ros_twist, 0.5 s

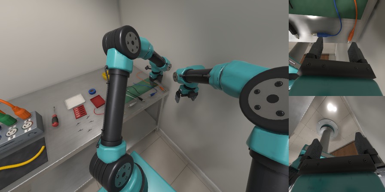R 551 158 150, 0 0 -100, 77 -64 0, 94. L 618 433 102, 6 -1 -100, 96 -28 6, 72. Camera 31 53 650, 53 46 -72, 65 -76 0

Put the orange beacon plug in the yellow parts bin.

right_twist: {linear: {x: 0.000, y: 0.000, z: 0.000}, angular: {x: 0.00, y: 0.00, z: 0.00}}
right_gripper: {position: 0.094}
left_twist: {linear: {x: 0.045, y: -0.036, z: -0.051}, angular: {x: 0.01, y: -0.01, z: 0.09}}
left_gripper: {position: 0.072}
